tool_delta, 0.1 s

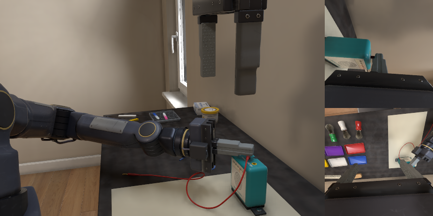R 73 63 359, 0 100 0, -18 0 98, 110. L 166 260 561, 91 -1 -42, -2 -100 0, 0. Camera 379, -1 28 96, 100 5 0

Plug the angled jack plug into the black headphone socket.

R500500500 L500499499502500500500
